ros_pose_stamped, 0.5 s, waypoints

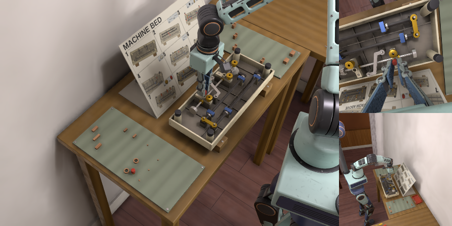R 402 -156 115, 0 0 -100, 25 97 0, 11. Base. Camera 160 663 1093, 25 -56 -79, -92 -40 -1
pose: {position: {x: 0.4017, y: -0.1559, z: 0.1154}, orientation: {x: 0.125, y: 0.992, z: -0.001, w: 0.002}}
gripper: {position: 0.0112}
base: {forward: 0.0000, left: 0.0000, turn_left: 0.000}

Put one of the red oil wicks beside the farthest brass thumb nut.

pose: {position: {x: 0.4021, y: -0.1558, z: 0.1102}, orientation: {x: 0.126, y: 0.992, z: -0.001, w: 0.002}}
gripper: {position: 0.0000}
base: {forward: -0.0002, left: -0.0002, turn_left: 0.000}
